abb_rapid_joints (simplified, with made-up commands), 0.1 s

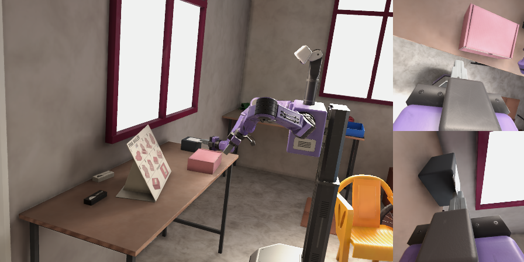R joints 93 17 24 77 -148 -87 88, 699 -299 77, 93 -35 -5, 5 -1 100, 0. L joints 125 51 46 137 -103 -62 114, 450 143 160, 50 -14 -85, 1 -99 17, 0. Torso joints 727. Base. Camera 128 2058 731, 25 -94 -23, -96 -27 9
T_ROB_R: MoveAbsJ [93.4,17.1,23.9,77.3,-148.5,-87.1,88.2], v10, fine, tool0;
T_ROB_R: g_MoveTo 0.2;
T_ROB_L: MoveAbsJ [125.3,51.5,45.9,136.7,-103.4,-62.0,114.2], v10, fine, tool0;
T_ROB_L: g_MoveTo 0.0;
Set_torso [726.9];
Set_base [0.0,0.0,0.0];

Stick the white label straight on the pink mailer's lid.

T_ROB_R: MoveAbsJ [98.5,18.2,23.3,82.0,-147.2,-83.5,84.5], v300, fine, tool0;
T_ROB_R: g_MoveTo 0.0;
T_ROB_L: MoveAbsJ [125.4,51.6,45.9,136.8,-103.4,-62.1,114.3], v10, fine, tool0;
